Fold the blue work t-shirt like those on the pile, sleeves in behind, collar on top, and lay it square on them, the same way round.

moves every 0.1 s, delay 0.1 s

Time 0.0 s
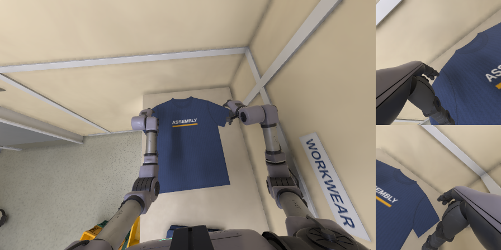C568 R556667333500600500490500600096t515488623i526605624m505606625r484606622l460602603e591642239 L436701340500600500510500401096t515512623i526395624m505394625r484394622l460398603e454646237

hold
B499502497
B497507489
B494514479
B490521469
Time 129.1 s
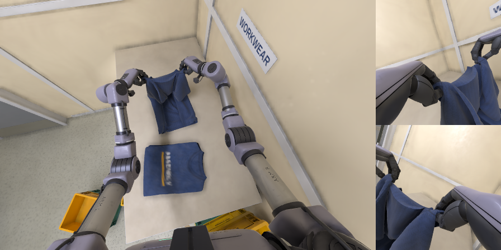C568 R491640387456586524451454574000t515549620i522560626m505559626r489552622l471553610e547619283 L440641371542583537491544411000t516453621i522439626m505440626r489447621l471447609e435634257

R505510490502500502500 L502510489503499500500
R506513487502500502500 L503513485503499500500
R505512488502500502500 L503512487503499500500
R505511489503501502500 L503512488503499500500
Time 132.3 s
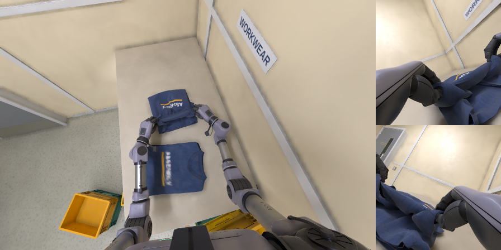C568 R508685345445571545462431562000t514549620i522560626m505559626r489552622l471553610e552652234 L449685326530570565501568427000t516453621i522438626m505439626r489447622l471447609e448654199

R503508493501501501500 L501507492501499500500
R502505496 L501504495
hold
hold
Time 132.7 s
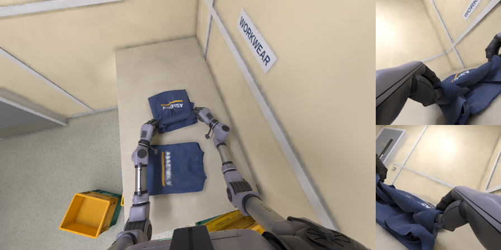C568 R508687343445570546464430562000t514549620i522560626m505559626r489552622l471553610e552652232 L449687324530569566502569427000t516453621i522438626m505439626r489447622l471447609e448654197

hold
hold
R499494504 L499494505
R497487509499499499500 L498487510499501500500
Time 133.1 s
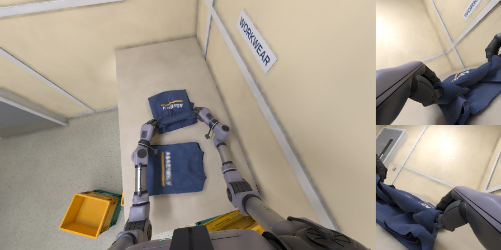C568 R508686343445570546463430562000t514549620i522560626m505559626r489552622l471553610e552652232 L449686325530569566502569427000t516453621i522438626m505439626r489447622l471447609e448654198

R496484513 L497484513
R496484513499500500500 L497484513499501499500
R496485512498500500500 L497485512498501499500
R496485512 L496485513498501500500
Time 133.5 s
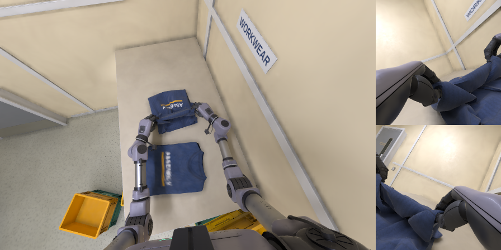C568 R506680348445571544463432563000t514549620i522560626m505559626r489552622l471553610e552651236 L448680330531570564501567426000t516453621i522438626m505439626r489447622l471447609e448654202

R496483513499500499500 L497485514499501499500
R496484513 L496484514499501499500
R496484513499499500500 L496484513498501500500
R496484513498499500500 L496483514498501500500
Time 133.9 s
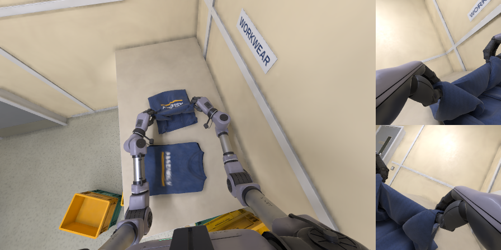C568 R505674354446572543462433564000t514549620i522560626m505559626r489552622l471553610e553650241 L447674336533571562501565424000t516453621i522439626m505439626r489447622l471447609e447654208

R496483515498500499500 L496483515498502499500
R495483515498500498500 L496484515497502499500
R495482516497499498500 L496483516497502500500
R495481517497499498500 L496482517497502500500
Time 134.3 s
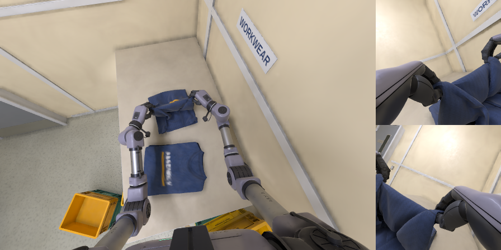C568 R502666361447575539459437566000t514549620i522560626m505559626r489552622l471553610e553646250 L445666343536574557499562421000t516453621i522439626m505439626r489447622l471447609e444653218

R495481517497499499500 L495481518497501500500
R495483516498499499500 L495481517497501499500
R495483517498499498500 L495482517497502499500
R494482518497500498500 L495483518497502499500
